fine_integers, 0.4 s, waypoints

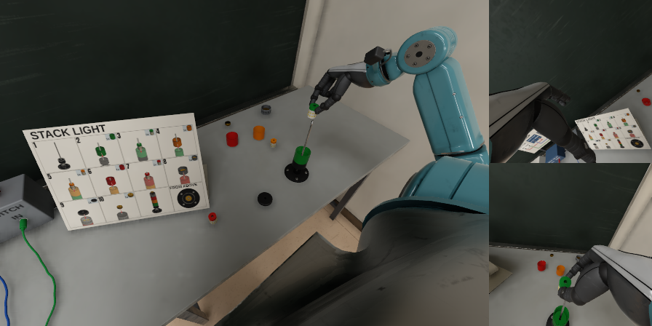R 369 -478 291, 24 44 -87, 88 -47 0, 10, tips 15 29 124, 15 63 125, 6 45 64. L 398 -68 701, 12 0 -99, -99 0 -12, 96, tips 15 12 123, 21 -106 124, 4 -106 125. Base. Camera 123 -48 580, 52 -41 -75, -61 -79 0
36878,-47784,29077,-24032,-14468,-6443,1002,1541,2879,12423,1542,6283,12545,649,4479,6438,39773,-6774,70067,-21616,21620,-1276,9600,1519,1197,12310,2119,-10567,12424,408,-10621,12529,0,0,0

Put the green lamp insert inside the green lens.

36720,-48937,18008,-24272,-14182,-6477,0,1663,3573,12305,1636,5698,12395,646,4479,6427,39772,-6769,70060,-21614,21614,-1271,9600,1519,1197,12310,2119,-10567,12424,408,-10621,12529,0,1,0
